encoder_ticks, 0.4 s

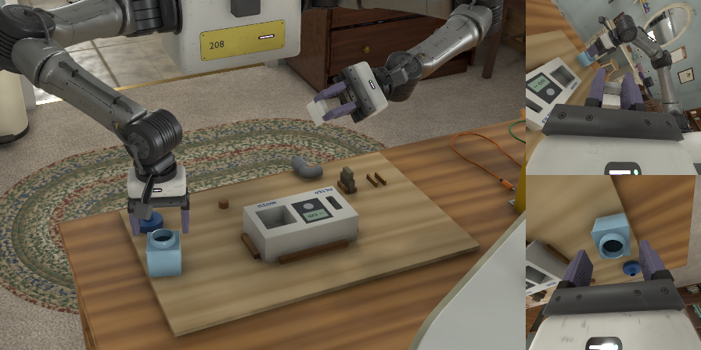R joints 109 49 -122 90 102 -72 53, 570 -345 108, 0 0 -100, -30 -95 0, 74. L joints 93 39 -100 106 25 12 -71, 540 -10 260, 20 -98 -5, -69 -18 70, 27. Torso joints 446. Base. Camera 1638 -592 883, -78 32 -53, 38 92 0
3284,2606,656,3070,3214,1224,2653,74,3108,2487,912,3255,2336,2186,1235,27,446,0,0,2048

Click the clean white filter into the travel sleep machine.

3282,2606,656,3070,3213,1226,2653,74,3004,2451,972,3113,2140,2386,949,0,448,0,0,2048
